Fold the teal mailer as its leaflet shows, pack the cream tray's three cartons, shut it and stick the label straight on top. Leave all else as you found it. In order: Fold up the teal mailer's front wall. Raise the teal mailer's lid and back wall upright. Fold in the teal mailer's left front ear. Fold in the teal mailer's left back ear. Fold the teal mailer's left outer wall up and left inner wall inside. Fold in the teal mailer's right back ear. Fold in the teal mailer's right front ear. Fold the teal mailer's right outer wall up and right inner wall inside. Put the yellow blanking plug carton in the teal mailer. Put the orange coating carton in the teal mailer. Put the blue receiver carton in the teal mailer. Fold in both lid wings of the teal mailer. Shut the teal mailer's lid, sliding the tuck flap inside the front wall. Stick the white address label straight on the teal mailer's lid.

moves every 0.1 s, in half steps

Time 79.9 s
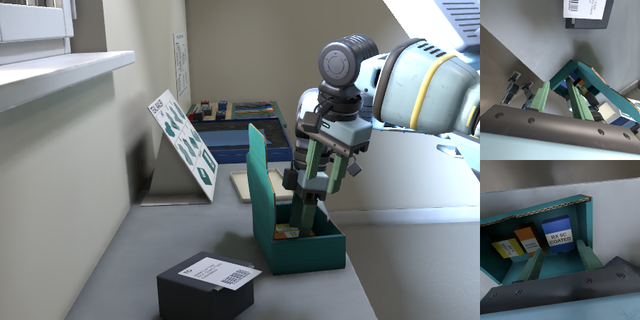C513 R527598509482598497514500401064e567552581 L531566475486595528432470567041e604540422

R510426544492522491500 L419482494526440473500e449492553
R518440592482544483500 L443490494524438472500e468496538
R522444615477554479500e483482644 L468492495524438472500
R524444619474556479500e494486646 L482498498524438472500
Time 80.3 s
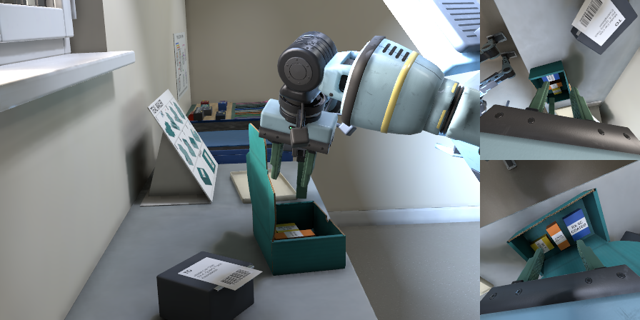C513 R530586525490599489487488402064e565546601 L521564474491592539407478528041e596539431

R519446615476556478500 L476504511524440472500
R509450612476556478500 L462512530524442472500
R487460610473558477500 L471510529515462483500
R462470605472560476500
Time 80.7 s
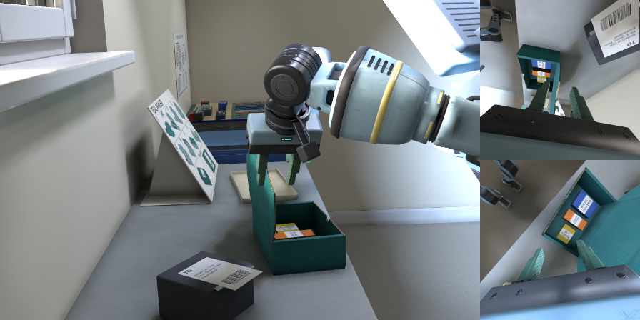C513 R530574552498595469440474424064e568546629 L515566478489587549401495487041e593541434

R442478601472562476500 L500500500
R428482594473562477500
R422484571476558475500
R423482539482550473500e499494491
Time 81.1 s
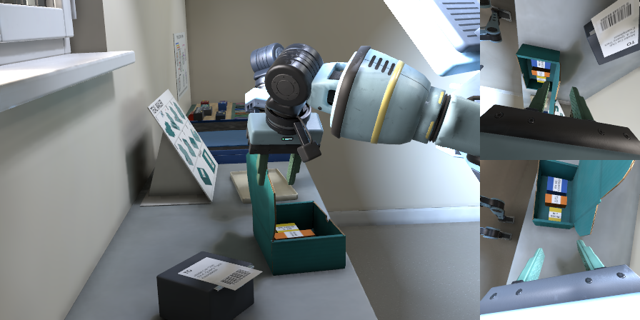C513 R515570570497588452409478464064e572550642 L515566478489587549401495487041e593541434

R436482494491536475500 L499500498502500499500
R449484459497524478500
R458486444501516480500
R468488452502512484500
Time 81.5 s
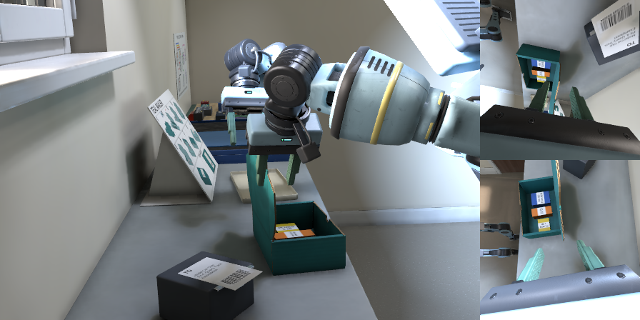C513 R504566562504586450402493481064e567546626 L515566478489586549401495487041e593541434

R485494474502506492500
hold
hold
hold
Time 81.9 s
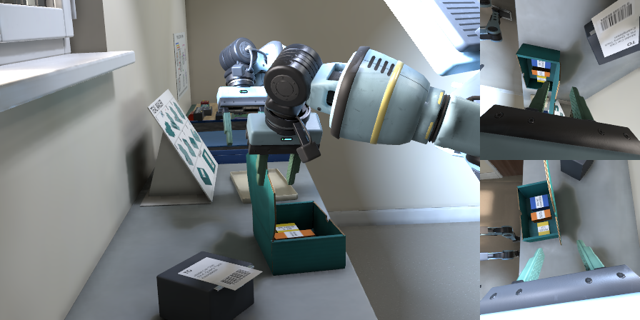C513 R503566561505587450402496483064e566545620 L515566478489586549401495487041e592541434

R501526483501500502476 L499526513
R501550468500498500500 L497552524500498500500
R501558466500498500500 L494558528
R502548470 L492546524
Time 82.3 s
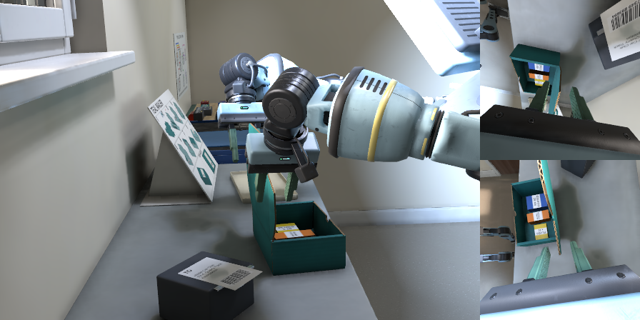C513 R503576555505587451402495482040e565549619 L514576483489586549401495486041e592545433

R502528484 L496526515
hold
hold
L502500499
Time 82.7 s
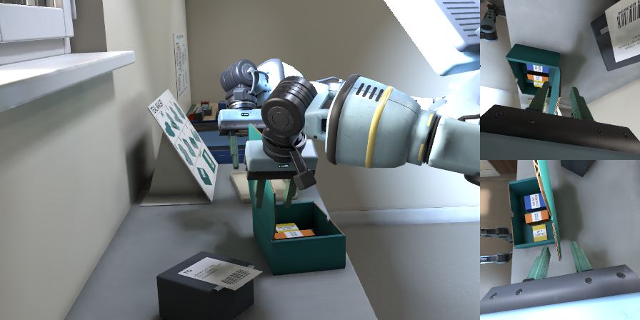C513 R503578554505587450402495482040e564551619 L514578484489586549401495486041e591546433

hold
R500500500500500500460 L500500500500500500460
hold
hold
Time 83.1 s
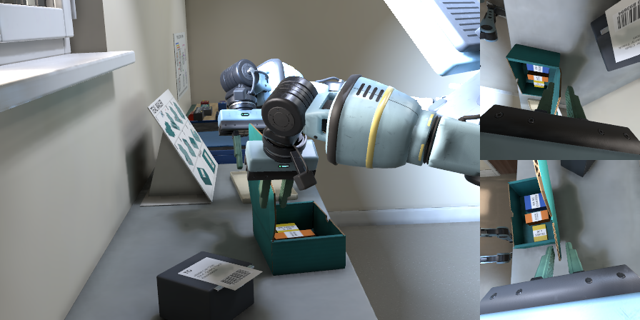C513 R503578554505587450402495482023e564551619 L514578484489586549401495486024e591546433

hold
hold
hold
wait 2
R513500501498518501500 L511500502500482500500
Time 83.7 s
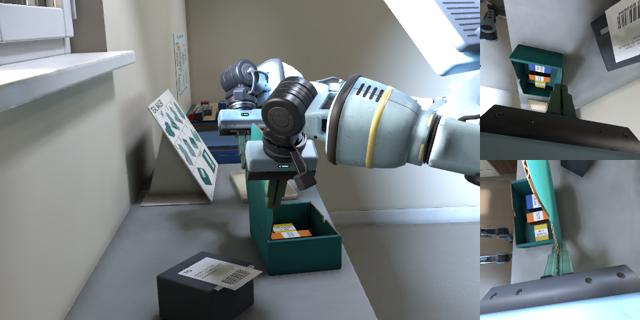C513 R503578554505587450402495482002e564551619 L514578484489586549401495486002e591546433

R523502502497538499500 L522500504503462501500
R529502500497550499500 L527500508503450501500
R526502499496558498500 L523500509503442498500e542476465
R524504496496562498500 L519500514503438498500
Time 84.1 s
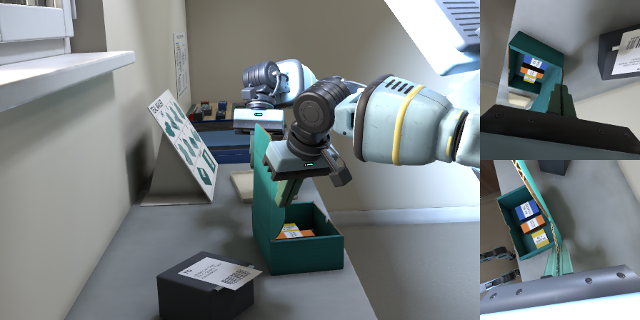C513 R508578554486586450402495518002e568551634 L519578485471585543412494452002e600543424

R523504492496564498500 L519502514503436498500
R521504488498564497500e515470519 L518502517505436497500
R520504487498564497500 L515504519504436495500e506472508
R519506485497566499500 L512504521503436498500e489486517
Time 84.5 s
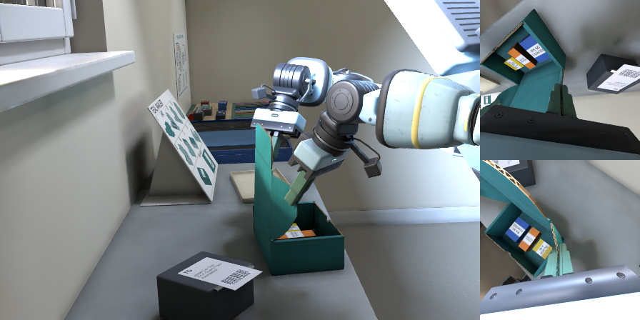C513 R513578552464584460422497563002e572546639 L522578489453584527445496416002e605537422

R519506482497564502500 L513506523503438501500e478498522
R518508481494560506500 L513506523504440502500e474492529
R517510482494556509500 L511508524504444507500
R518512483492552513500 L512512521505448511500
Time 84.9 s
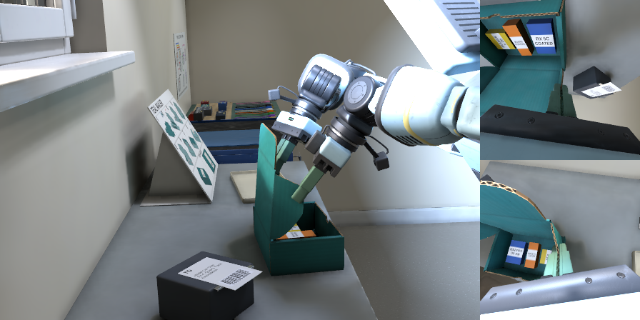C513 R517578548445580478460497591002e571539634 L525579493439579504489497401002e601535427

R519516485489546517500 L513514520506454516500e469508530
R520518487487538521500 L515518519506462520500e471516524
R519522489488530525500 L517522515504470524500e475512524
R521528496489518531500 L518528509498482530500e482514512
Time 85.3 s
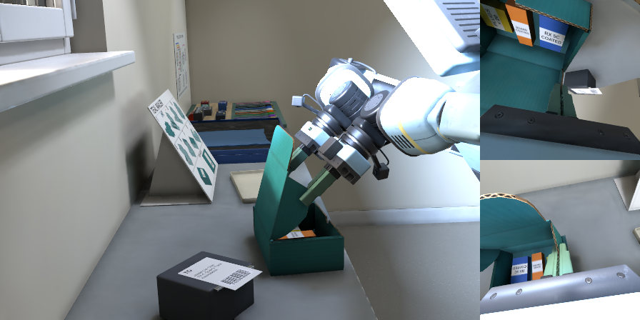C513 R521581546426567491489501599002e570538628 L529581497426566486520502402002e595536433

R522534500491506537500 L521534506494494535500e484522506
R521536503494500538500 L519536504493500536500e483528507
R519538504493500536500 L517536503491500537500e477520520
R514538503493500533500 L511536502492500534500e474520527
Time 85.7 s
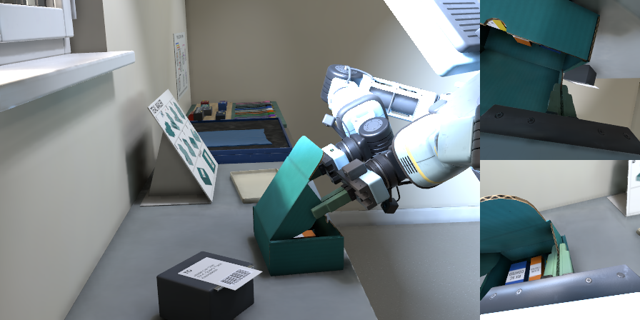C513 R525586546410542490491503600002e567543625 L533586498411543483521505402002e592541435

R513536501494500528500 L508534502492500532500e472526530
R509530499496500519500e496502472 L507528503494498523500e473498539
R506524501496498512500e503470465 L501520502494498513500e482468548
Re504472478 L499512498495500503500e493472533
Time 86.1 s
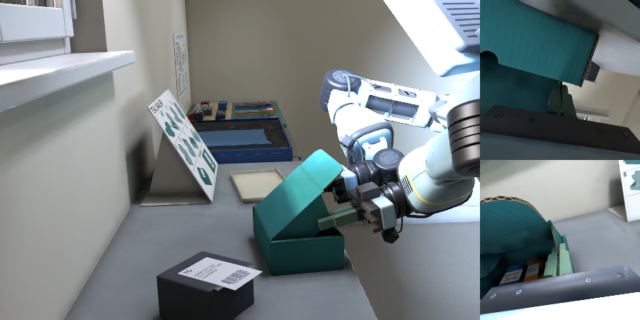C513 R528591546402517489490505599002e566544618 L536592499403518482519507402002e587541443

Le500484514
L494504499498498497500
hold
L498500501500500500500
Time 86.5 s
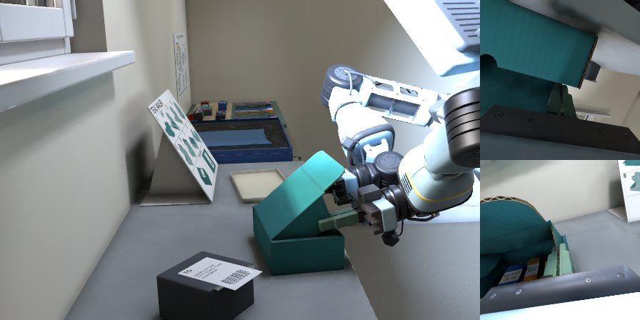C513 R528592546402517489490505599002e566542617 L536592499403518483519506402002e587538445

hold
L497500499
hold
L500500500
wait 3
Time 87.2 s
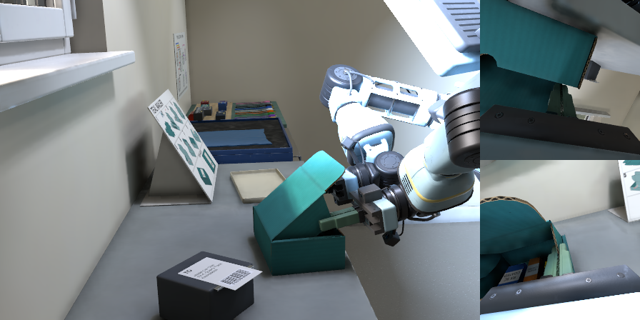C513 R528592546402517489489505599002e566542617 L536592499403518483519506402002e587539445

L497500499500500500540
L497500499500500500540
L498500501500500500540
L498502501500500500534
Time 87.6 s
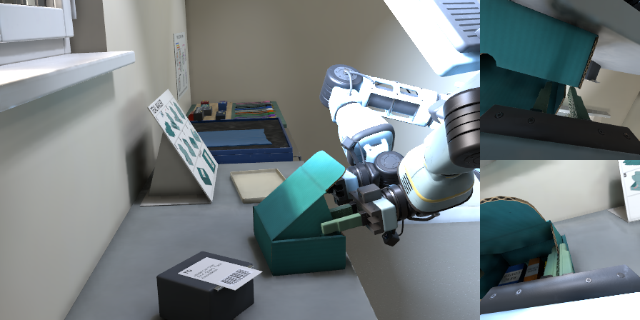C513 R528592546402517489489505599002e566542617 L536592499403517483518506402040e587539445

L500502500
hold
hold
L508500502500498493500
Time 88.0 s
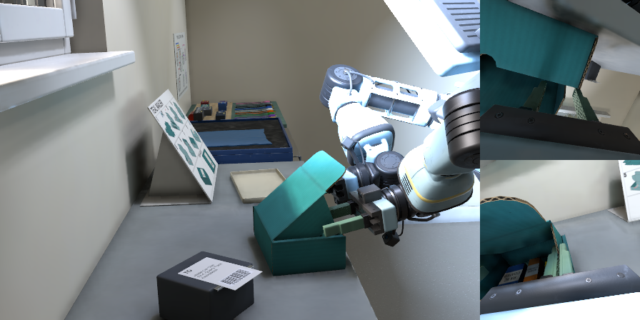C513 R528592546402517489489505599002e566542617 L536592499403518483519506402052e587539445

L524498503501498480500
L539494501504500463500e529464476
R500510500501500494500 L548492492508500444500e547470445
L547478488506506436500e556498422
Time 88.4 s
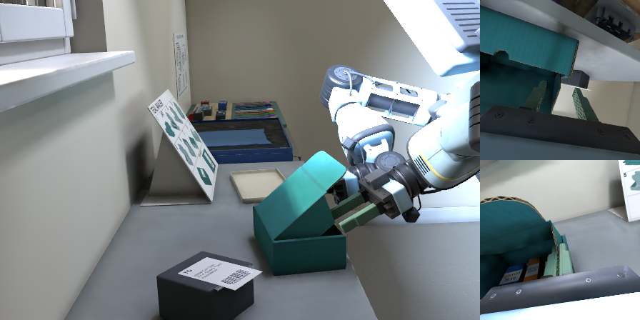C513 R528592546402516488489505599002e566542617 L545591498414549483521503402052e592534439

L539460483498516439500e556518417
L537432494487532451500e548516435
L540404514478550464500e537502461
L527396537477560472500e518484491
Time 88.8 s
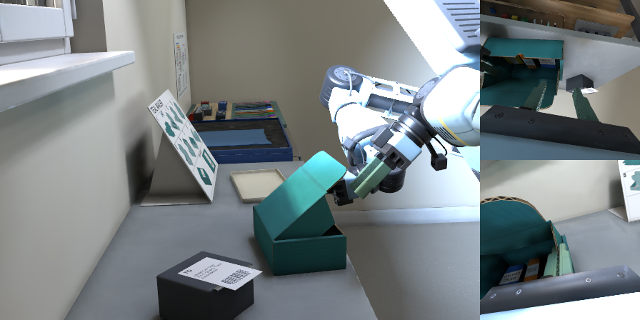C513 R528592546402516489489505599002e566543617 L553577498431572494498489401052e602536425

L504406557478564478500e494480516
L473424578483566482500e462498540
L448442595490566485500
L432452603493568486500
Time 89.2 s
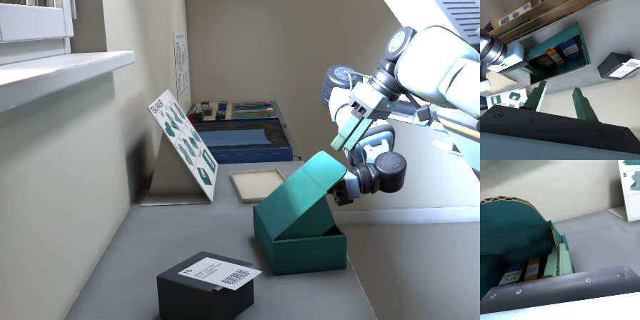C513 R528592546402516489489505599002e566542617 L547559516447583518444481420052e596534433

L428456605494568487500
L433468598494566487500
L441488580489564488500
L453528548483566489500
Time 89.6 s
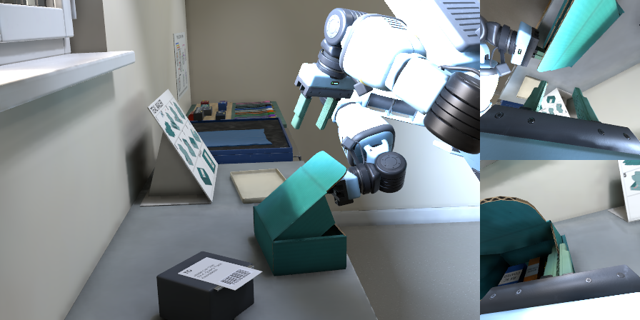C513 R528592546402516489489505599002e566542617 L535553534467589532413485453052e585534454

L467578512477566491500
L487584492482548495500
L510554493492520498500
L516524499
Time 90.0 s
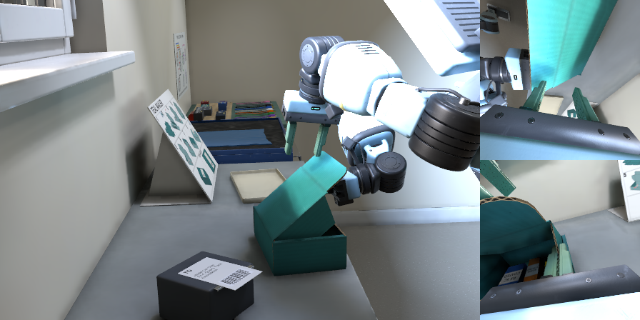C513 R528592546402516489489505599002e566542617 L532567536483594529402486487052e580542459

L508508502498500501500
hold
hold
L502502499
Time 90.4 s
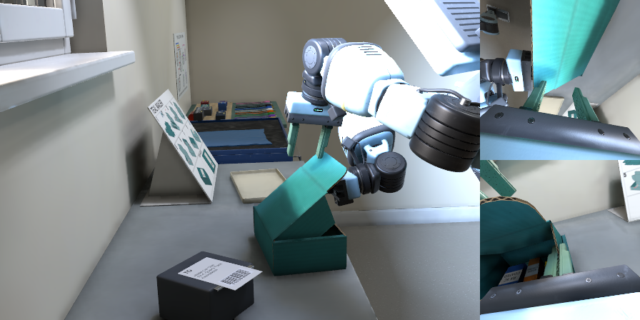C513 R528592546402516489489505599002e566542617 L533568536482594529402486487052e580542458

L513518501
L524536503500498500500
L519548504
L508554502499498503500
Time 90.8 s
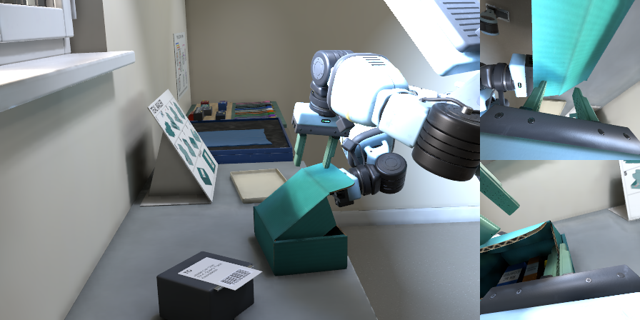C513 R528593546402517488489505599002e566543617 L537575536481594529402485486052e580545455

L493556500498500511500e502516484
L482550498497500517500e501514487
L489528498
L502506499501500497500
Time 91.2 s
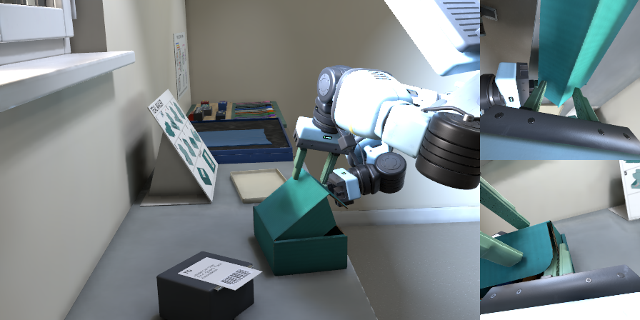C513 R528593546402517488489505599002e566543617 L536582536475593528404478486052e581548453

L511480502501500487500
L514458503502500484500
L511466502
L504488502501500497500
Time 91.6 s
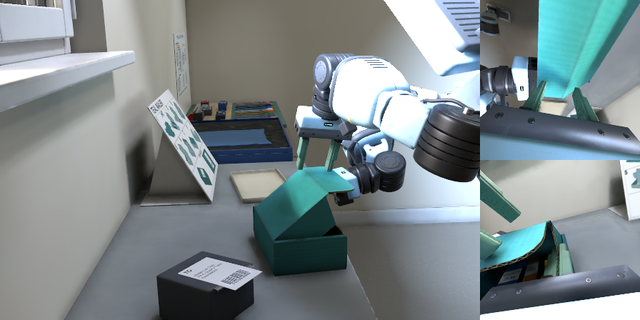C513 R528592546402518488489505599002e566542617 L538576536482594529402486486052e581545454

L500498500
hold
hold
hold
R498504501501500497516
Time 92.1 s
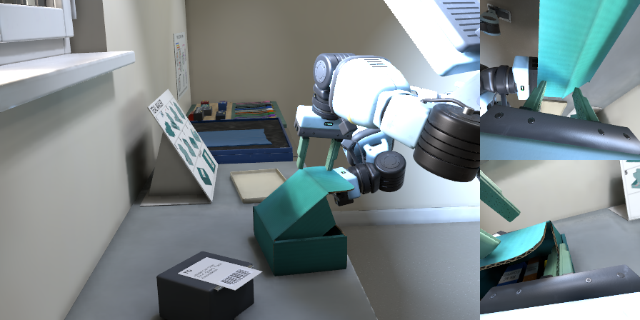C513 R528592546402518488489505599002e566542617 L538575536482594529402486486052e581545454

hold
hold
hold
R510498501501500494500
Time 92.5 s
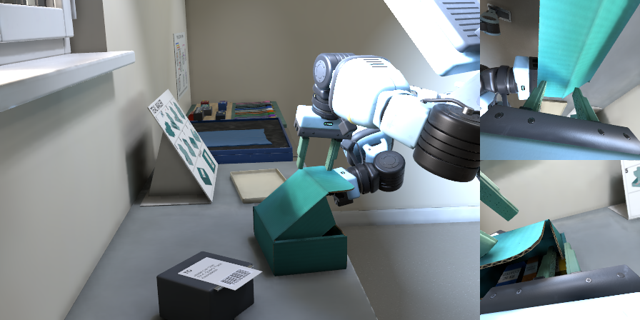C513 R528593546403519488489505599018e566542618 L538575536482594529402486486052e581545454

R528494503503500486500
R540492509504502471500
R543492522509502448500e522460548
R527488533507496435500e535458582
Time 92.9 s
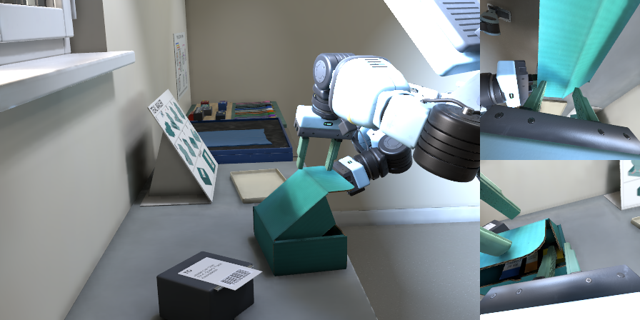C513 R535592549410542490491504600018e569537623 L538575536482594529402486486052e581545454

R499484542502490434500e543476604
R463478542491482439500e545502614
R433468533476474446500e540522600
R416468515465474451500
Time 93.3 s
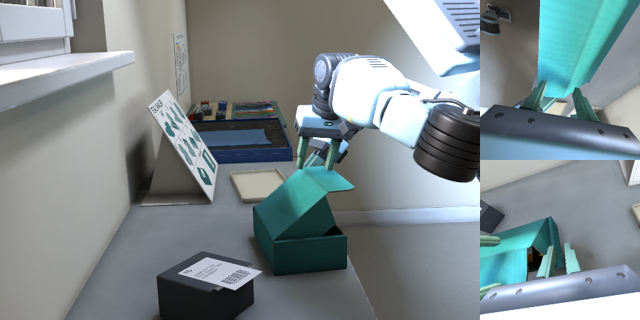C513 R529586557439576476482516597018e578536646 L538575536482594529402486486052e581545454

R413482488463478455500
R412498465462482458500
R420510448465488461500
R428516442467492462500
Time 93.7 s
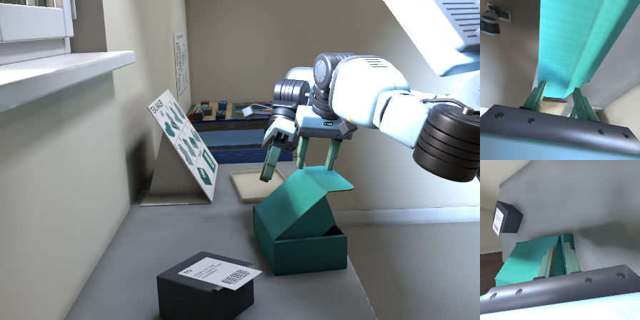C513 R510585551469580448480549585018e573547643 L538575536482594529402486486052e581545454

R441536436474492464500
R458568434482492469500
R476578439490492478500
R489560455
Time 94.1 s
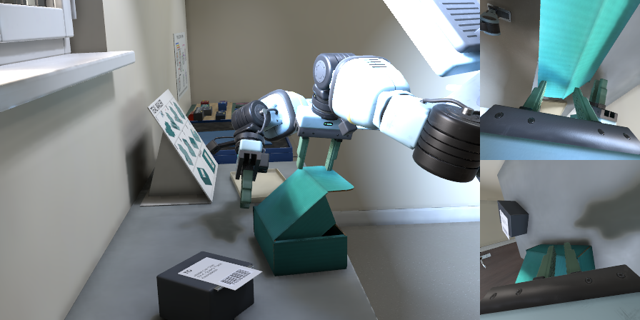C513 R500597538492575435489564576018e564560624 L538575536482594529402486486052e581545455

R497542463
R499540467
R499532477
R499516488
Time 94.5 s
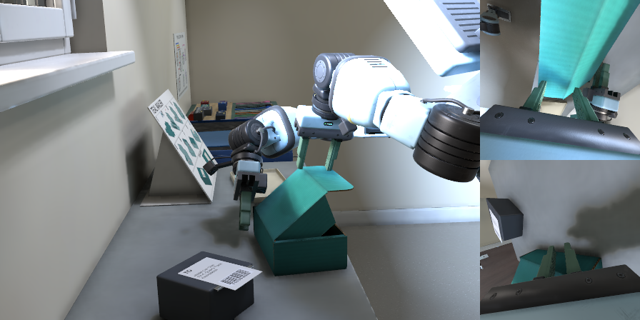C513 R500605531492575435489565576018e563565618 L538575536482594529402486486052e581545455

hold
hold
hold
R507500500500500500482 L504502502500498500500
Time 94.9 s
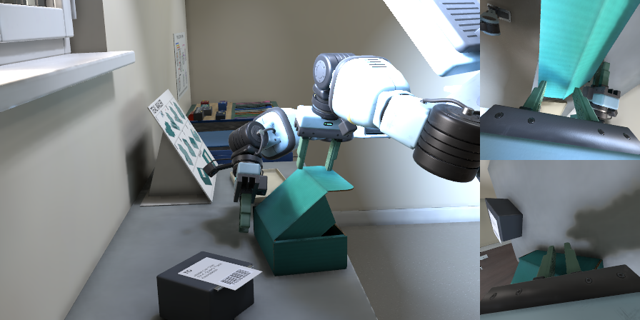C513 R500606530492575435489564576018e563565617 L538575536482594529402486486052e581545454

R517500501500498500500 L505508504500494500500
R520500501500496500500 L501526502499496503500
R517498501 L493544500497498507500
R512500499 L481546496497500514500
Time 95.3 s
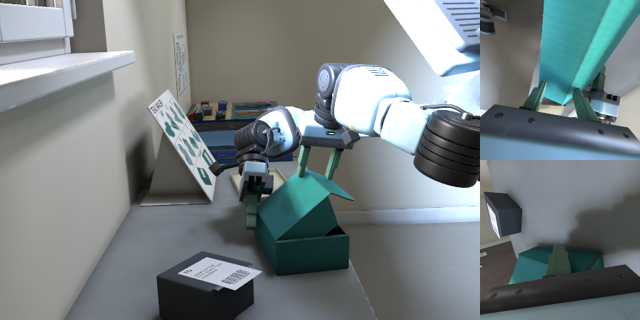C513 R503605531493575434487564575000e563565620 L538580537479594528403483484052e580547454

L472542494496500519500
L464532493
L462526494
L475514495
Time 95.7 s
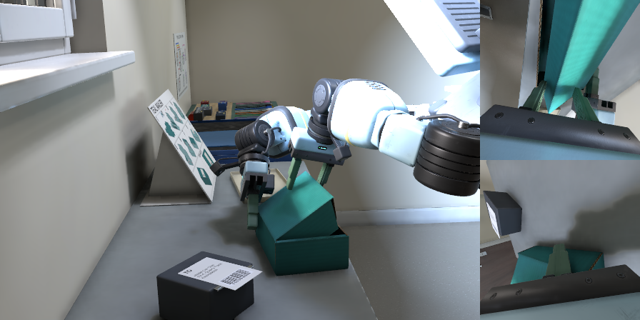C513 R504605531493575435487564575000e563564621 L532587536472592527404476484052e580551453

L489506498
hold
hold
L499508498498500508500
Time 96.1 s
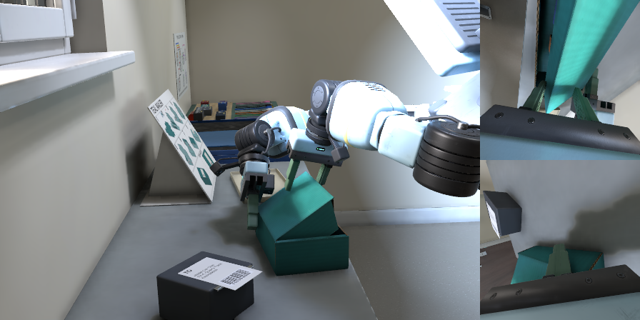C513 R504605531493575435487564575000e563564621 L531587536472592527404475484052e580551453

L500514500498502518500
L502518499497502521500
L504520499496500519500e506498487
L507518500498500508500
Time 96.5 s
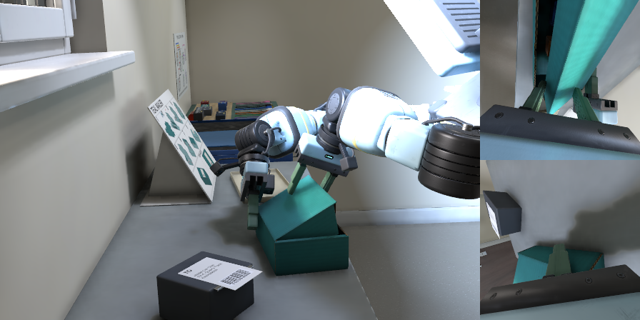C513 R504605531493575435487564575000e563565621 L532591536459588525409462486053e581551451

L508516502499500496500
L511512502502500482500
L513510501504500471500
R498500501500500500500 L511510502506500465500
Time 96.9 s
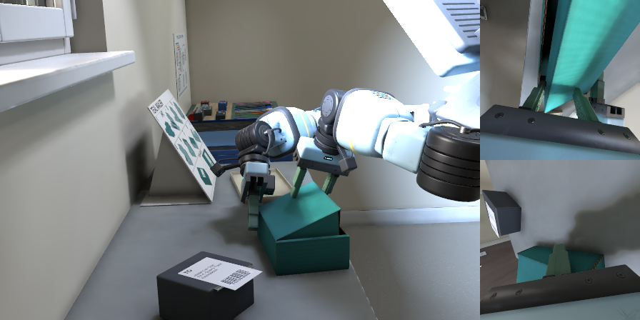C513 R504605530493575435487564575000e563565621 L535592536472592527404475485053e580552451

L511512502506500465500
L509516503506500465500
L507518503506500465500
L504520502507500467500
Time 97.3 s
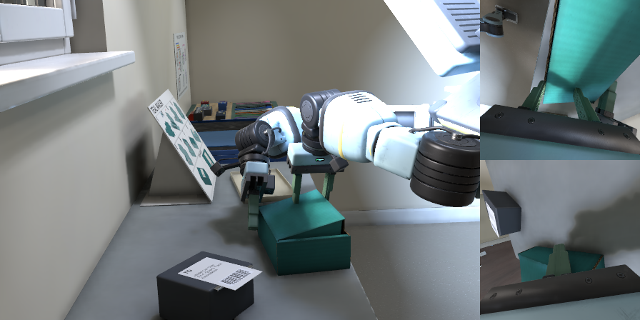C513 R504605531493575435487564575000e563565621 L536594536493595530401498485055e579555455

L503524501506500469500
L500526500504500478507
L500522500501500487500
L500512500
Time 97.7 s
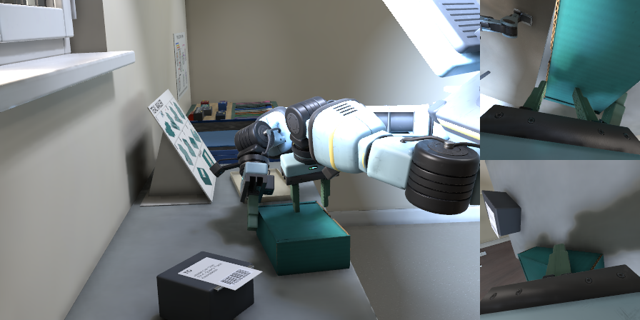C513 R504605531493575435487564576000e563565621 L536597536504595532402510485052e577559457

hold
hold
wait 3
R496454527500500500540e505468518 L498462494503496498478
R496410548503500501540e506446527 L495424482508488494500
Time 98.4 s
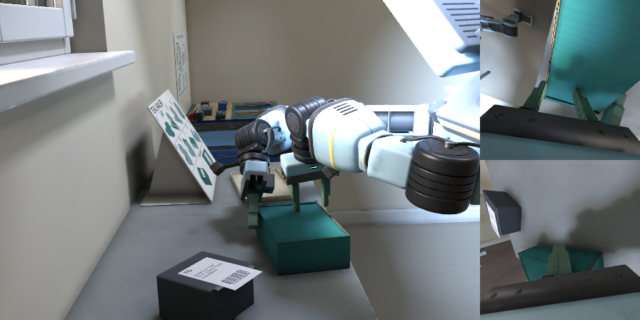C513 R504605531494575435487564576000e564562622 L536597536504595532402510484052e578558457

R507408532519500507536 L490432456522472490500
R519436497538502513500 L483472432533458485500
R527454461553504518500 L475488416538452482500e542534405
R532466447562506521500 L472492415540450481500e551536406
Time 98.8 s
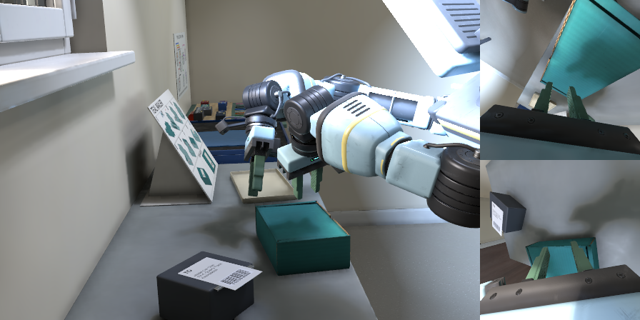C513 R507586533486588455484543589042e565545617 L532585523501585553412526461030e584560441

R536466445566506523500 L473490417541450482500
R534468451563506523500 L472492415541448482500
R519478468539504515500 L472490415539450483500
R508492490 L470492415539450483500
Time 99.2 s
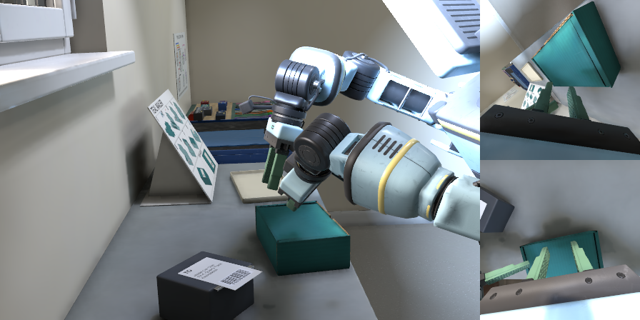C513 R514579523471595495484501599042e570532592 L527584504486566574436551443030e596569424

R499500503 L468490416539450483500
L470490415539450483500
L471492409539450483500
L470492405541450482500
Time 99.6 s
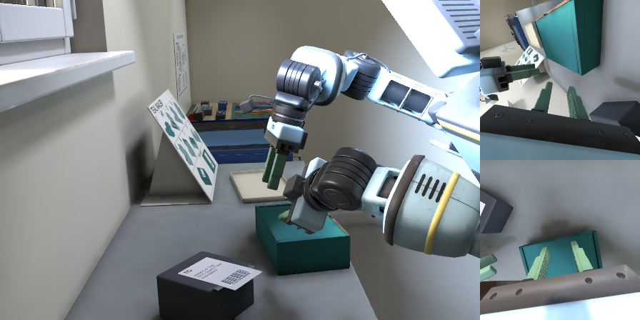C513 R514579523471595495485500599042e571532592 L521582488466548581463573442030e609575413

L470492407539450483500e557506467
L468494406538448482500
L470494405539448483500
L470496405539450483500
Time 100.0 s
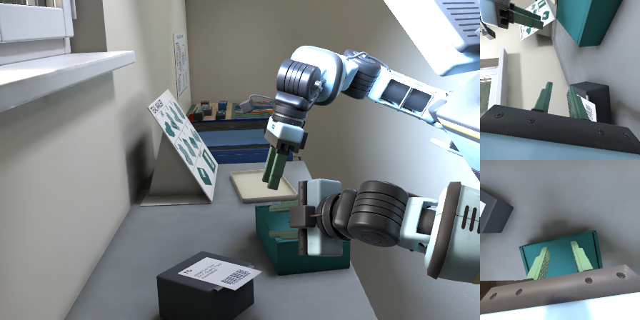C513 R514579523471595495485501599042e570532592 L513580465437529572498592462030e621576406

L472494403539450483500
L473496410538452484500
L485496445523470492500
L495498482
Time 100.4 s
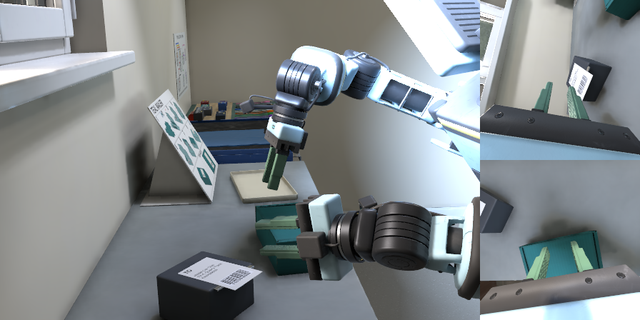C513 R514579523471595495485500599042e570532592 L508579448419520555516598488030e627575403

hold
hold
L501536497
L498572494
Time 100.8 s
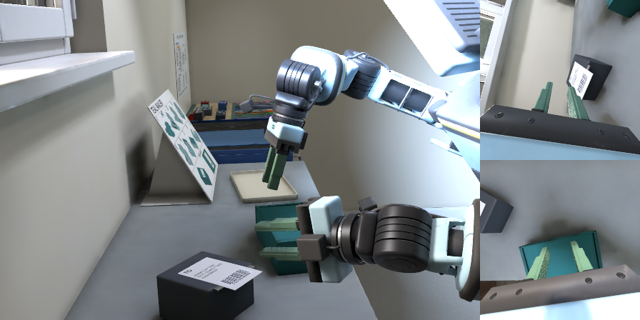C513 R514579523471595495485501599042e570531592 L508582447419520555516598488030e628576403

L492578496
L488564501499502498500
L481540511
L473520518
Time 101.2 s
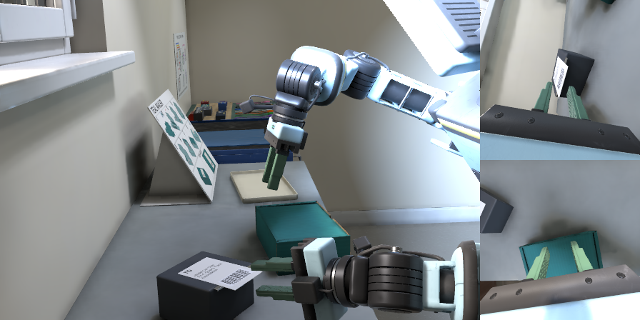C513 R514580523471595495485500599042e570532592 L506595447419521555517598488030e625583405

L468512521
L468508521
L480502513
hold
